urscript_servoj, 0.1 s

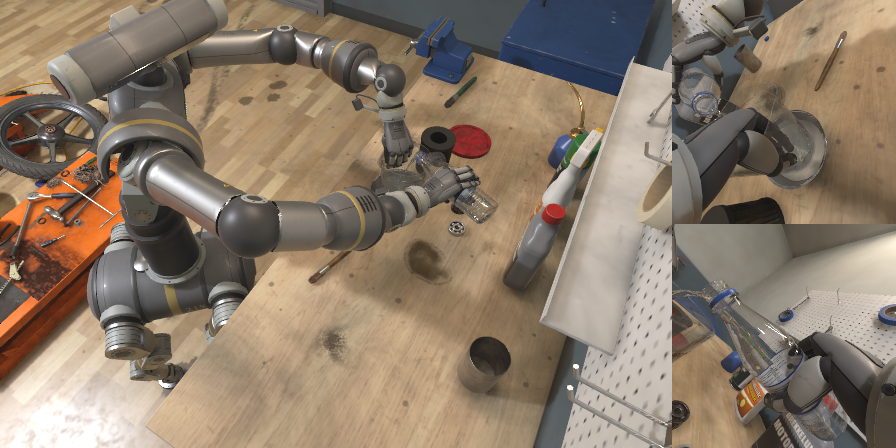R joints -34 123 26 97 127 30 -24, 757 -327 178, 76 11 -64, 59 26 76, 50, tips 13 12 104, 17 81 107, 4 70 105, -11 72 103, -23 75 92. L joints 106 0 -83 56 100 -69 -33, 664 -148 103, -1 12 -99, -5 99 12, 0, tips 14 -32 104, 17 -47 105, 3 -41 105, -11 -39 102, -23 -41 91. Torso joints 200. Camera 337 -891 919, 15 58 -80, 97 -25 0
servoj([-0.6001, 2.1488, 0.4621, 1.6954, 2.2243, 0.5243, -0.4161]) # right
rq_move(96) # right
set_thumb([0.013, 0.012, 0.104]) # right
set_index([0.017, 0.081, 0.107]) # right
set_middle([0.004, 0.070, 0.105]) # right
set_ring([-0.011, 0.072, 0.103]) # right
set_little([-0.023, 0.075, 0.092]) # right
servoj([1.8528, -0.0035, -1.4414, 0.9762, 1.7480, -1.2091, -0.5837]) # left
rq_move(255) # left
set_thumb([0.014, -0.032, 0.104]) # left
set_index([0.017, -0.047, 0.105]) # left
set_middle([0.003, -0.041, 0.105]) # left
set_ring([-0.011, -0.039, 0.102]) # left
set_little([-0.023, -0.041, 0.091]) # left
set_torso([0.200])

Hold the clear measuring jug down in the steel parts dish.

servoj([-0.6340, 2.1298, 0.4987, 1.6823, 2.2003, 0.5007, -0.3240]) # right
rq_move(143) # right
set_thumb([0.014, 0.031, 0.101]) # right
set_index([0.017, 0.075, 0.107]) # right
set_middle([0.004, 0.068, 0.105]) # right
set_ring([-0.011, 0.072, 0.102]) # right
set_little([-0.023, 0.074, 0.092]) # right
rq_move(254) # left
set_thumb([0.015, -0.049, 0.097]) # left
set_index([0.017, -0.039, 0.102]) # left
set_middle([0.003, -0.037, 0.102]) # left
set_ring([-0.010, -0.038, 0.101]) # left
